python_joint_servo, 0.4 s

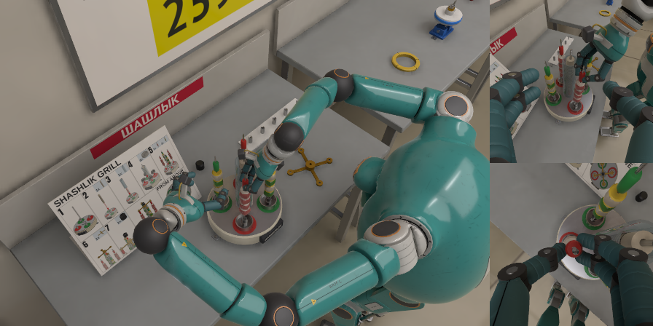R joints 110 10 -61 80 -109 91 -31, 445 200 301, 39 19 -90, 52 -85 4, 8, tips 0 -13 145, 12 14 146, -12 11 147. L joints 68 83 -25 69 -35 97 -153, 472 346 451, 9 -88 -47, -100 -10 0, 73, tips 0 45 146, 12 -44 147, -12 -44 147. Torso joints 473. Base. Camera 91 804 1334, 31 -51 -80, -86 -51 0
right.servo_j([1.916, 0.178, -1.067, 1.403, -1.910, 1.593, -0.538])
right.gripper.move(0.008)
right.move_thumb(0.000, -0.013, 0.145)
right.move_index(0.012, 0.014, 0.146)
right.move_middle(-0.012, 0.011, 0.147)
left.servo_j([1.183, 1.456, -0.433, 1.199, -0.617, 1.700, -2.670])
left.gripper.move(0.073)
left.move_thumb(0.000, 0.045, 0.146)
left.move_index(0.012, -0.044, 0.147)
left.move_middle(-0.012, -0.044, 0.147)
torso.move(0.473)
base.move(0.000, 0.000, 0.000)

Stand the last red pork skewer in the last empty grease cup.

right.servo_j([1.901, 0.175, -1.080, 1.407, -1.922, 1.581, -0.533])
right.gripper.move(0.000)
right.move_thumb(0.000, -0.003, 0.141)
right.move_index(0.012, 0.005, 0.142)
right.move_middle(-0.012, 0.004, 0.144)
left.move_thumb(0.000, 0.046, 0.146)
left.move_index(0.012, -0.045, 0.147)
left.move_middle(-0.012, -0.045, 0.147)
